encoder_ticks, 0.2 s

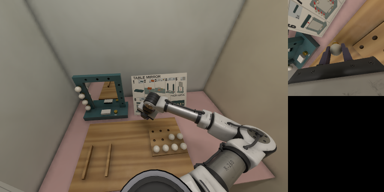R joints 53 87 -94 129 72 -73 -86, 662 126 111, 26 22 -94, -23 -93 -28, 34. Torso joints 673. Base. Head 15 42. Camera 251 22 671, 72 19 -67, 26 -97 0
2649,3034,978,3518,2872,1218,1071,34,673,0,0,2048,2219,2527

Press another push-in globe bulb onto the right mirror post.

2613,3000,955,3559,2712,1251,1159,24,673,0,0,2048,2219,2527
